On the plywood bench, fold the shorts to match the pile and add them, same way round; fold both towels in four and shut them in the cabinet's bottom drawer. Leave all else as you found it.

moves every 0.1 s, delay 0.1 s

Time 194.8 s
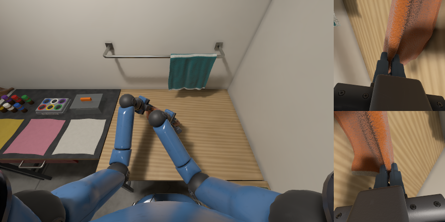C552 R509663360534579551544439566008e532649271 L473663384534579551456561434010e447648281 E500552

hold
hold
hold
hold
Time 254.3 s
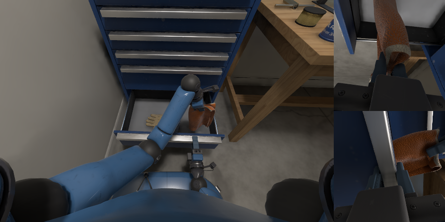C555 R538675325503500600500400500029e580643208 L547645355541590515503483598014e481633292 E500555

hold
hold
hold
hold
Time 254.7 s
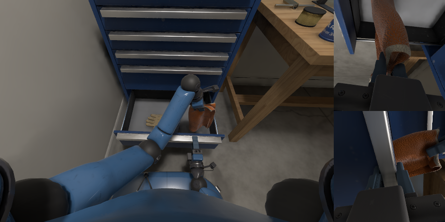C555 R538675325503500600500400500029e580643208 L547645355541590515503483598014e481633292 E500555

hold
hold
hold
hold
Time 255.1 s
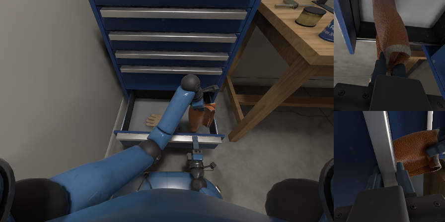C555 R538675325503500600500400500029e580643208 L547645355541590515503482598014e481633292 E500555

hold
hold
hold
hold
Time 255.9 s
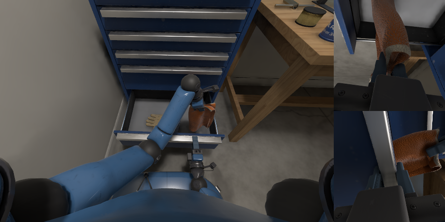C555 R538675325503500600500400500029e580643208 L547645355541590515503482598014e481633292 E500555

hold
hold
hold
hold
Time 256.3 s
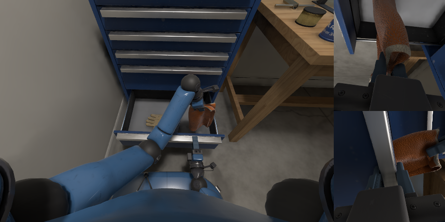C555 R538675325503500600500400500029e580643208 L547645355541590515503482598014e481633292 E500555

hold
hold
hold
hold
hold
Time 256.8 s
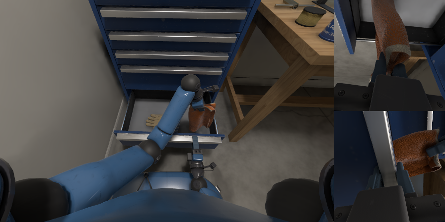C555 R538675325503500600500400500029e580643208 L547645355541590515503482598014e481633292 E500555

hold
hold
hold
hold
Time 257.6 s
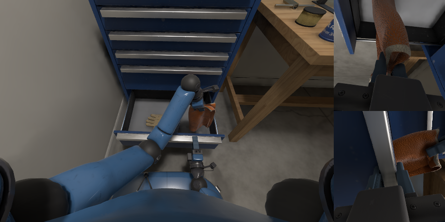C555 R538675325503500600500400500029e580643208 L547645355541590515503482598014e481633292 E500555

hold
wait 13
R503501499500501500522
hold
hold
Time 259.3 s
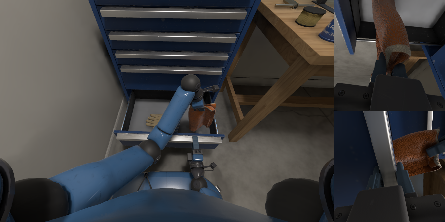C555 R538675325503500600500400500028e580643208 L547645355541590515503482598014e481633292 E500555

hold
hold
hold
hold
R498499497 L500501499
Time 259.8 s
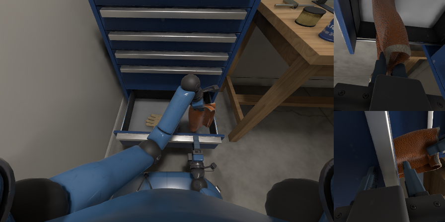C555 R538675325504500600500400500050e580643207 L547645355541590515503483598014e481633292 E500555

R497499493
R498500487 L500502498
R499500482 L499503497
R500500480 L499505496
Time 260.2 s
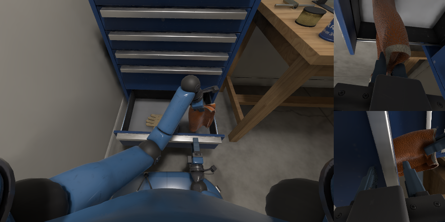C555 R538675320504500600500400500050e584642209 L547646355541590515503482598014e481633291 E500555

R502500481 L499505496
R504499483 L499506496
R506498485 L498506496
R509497486 L498506496
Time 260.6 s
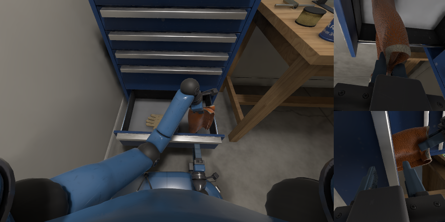C555 R539675312503500600500400500050e596639216 L546649353541590515503482598014e480635289 E500555

R512496486 L499506496
R515494487 L499507496
R518493488 L498507496
R521493489 L498507496
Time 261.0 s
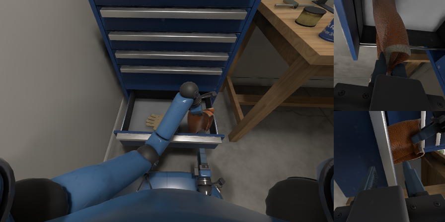C555 R545673306503500600500400500050e607634223 L545652351541590515503483598014e478637287 E500555

R521492491 L499507496
R517494494 L499506497
R512496497e513491531 L499504498
R510495499500500501500e506493492 L499503498
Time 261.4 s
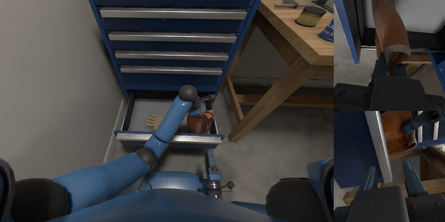C555 R553670303503500600500400500050e617628236 L545655350541590515503482598014e477638285 E500555

R510496498e497493445 L499503498
R510497497e496493451 L499502498
R509496497500500499500 L499502499
R507497499 L500503499
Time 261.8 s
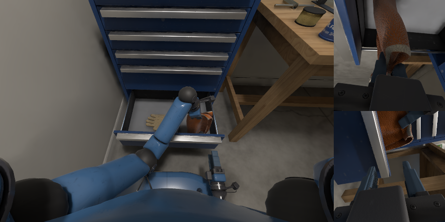C555 R557668302504500600500400500050e618624224 L545656349541590515503482598014e477639285 E500555

hold
L500499500
hold
hold
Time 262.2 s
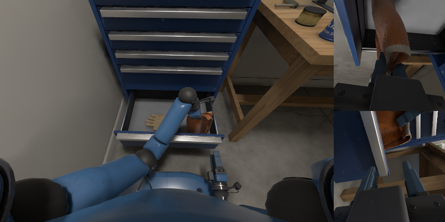C555 R559668302503500600500400500050e621622227 L545656349541590515503482598014e476639284 E500555

hold
hold
hold
hold
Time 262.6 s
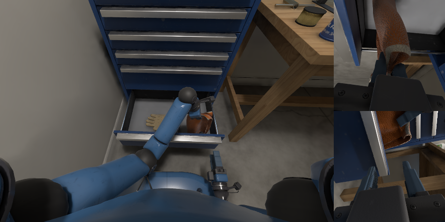C555 R559668302503500600500400500050e621622227 L545656349541590515503483598014e476639284 E500555

hold
hold
hold
L499500499
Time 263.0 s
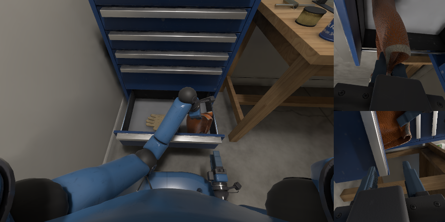C555 R559668302503500600500400500050e621622227 L545656349541590515503483598014e476639284 E500555

L497500498 B502498500
L496500497 B503497499
L495500497 B504496499
L493499496 B504495498
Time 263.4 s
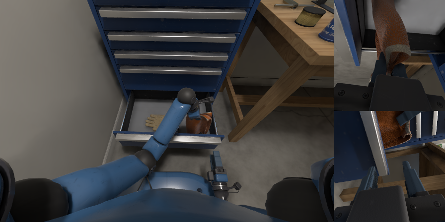C555 R559668301503500600500400500050e620622227 L543657348541590515503482598014e475640283 E500555

L492499495 B505493498
L491500494 B506492498
L490500494499499500500 B507492498
L489500494 B507491497
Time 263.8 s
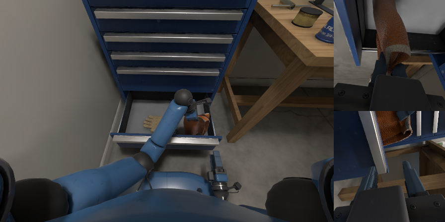C555 R559668302503500600500400500050e620622227 L539656346541590515503482598014e473642281 E500555

L487500493 B508490497
L486500492 B508490497
L486500492499499500500 B509489497
L486499491 B509488496
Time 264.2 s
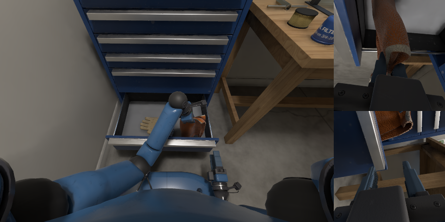C555 R559668301503500600500400500050e620622227 L534656343541590515502483598014e469644278 E500555

L486500490 B510488496
L485500491 B510488496
L484500491499499500500 B510488496
L484500490 B510487496
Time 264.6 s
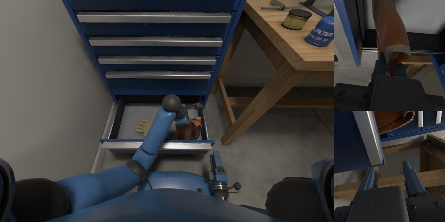C555 R559668301503500600500400500050e620622227 L527656339541590515501483599014e465647274 E500555

L485500490500499500500 B510487496
L485500491 B510488497
L485499491499499501500 B510488497
L485500491 B510488496
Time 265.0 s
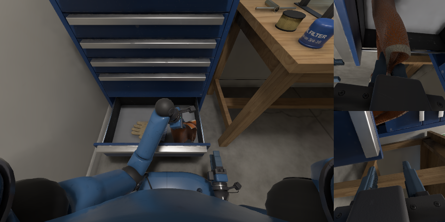C555 R559668302503500600500400500050e620622227 L520656335541590516499483598014e461650270 E500555

L487500491 B509489496
L487500491 B508489497
L487499492500499499500 B508490497
L489500493 B508491497
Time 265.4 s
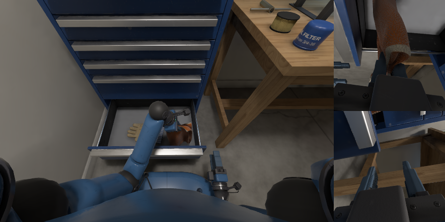C555 R559668302503500600500400500050e620622227 L514656331540590516498483598014e458651266 E500555

L490500494 B507492497
L491500494 B506492498
L492499494499499501500 B505493498
L493499495 B505494498
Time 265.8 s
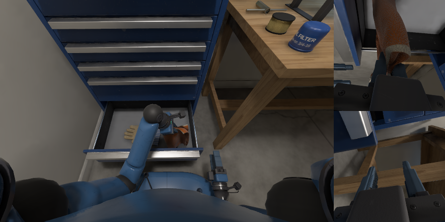C555 R559668302503500600500400500050e620622227 L510656328541590517498483598014e455652263 E500555

L494500496 B504496499
L496500497 B503497499
B502498499
L499499499
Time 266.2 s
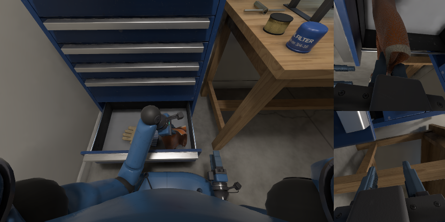C555 R559668302503500600500400500050e621622227 L507656326540590517497483598014e454653261 E500555

hold
hold
L500500500
hold
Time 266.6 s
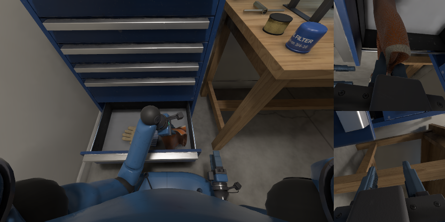C555 R559668302503500600500400500050e621622227 L507656326540590517497483598014e454653261 E500555

hold
hold
hold
hold
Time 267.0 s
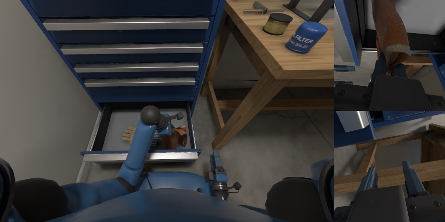C555 R559668302503500600500400500050e621622227 L507657326540590517497483598014e454653261 E500555

hold
hold
hold
hold
hold
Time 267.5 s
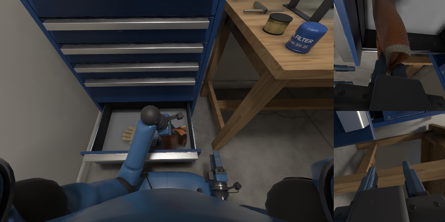C555 R559668302503500600500400500050e621622227 L507657326540590517497483598014e454653261 E500555

hold
hold
hold
hold
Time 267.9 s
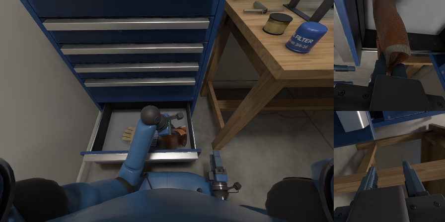C555 R559668302503500600500400500050e621622227 L507656326540590517497483598014e454653261 E500555

L500503500
L500507500499500500500
L500511501498500500500
L500515502
L500517503498500499500
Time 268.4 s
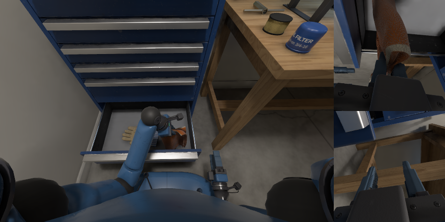C555 R559668302503500600500400500050e621622227 L507659327540590516497484599014e453653260 E500555

L500516504497500499500
L500514509497500500500
L500513513497500500500
L499512515497500500500
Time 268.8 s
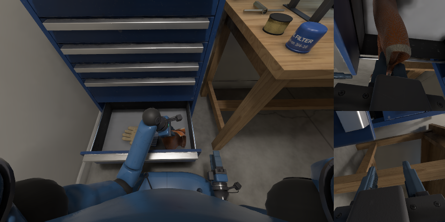C555 R559668302503500600500400500050e621622227 L507667329540591513497487599014e453653260 E500555

L499511515497500500500
L499510516
L499511516498500500500
L499511516
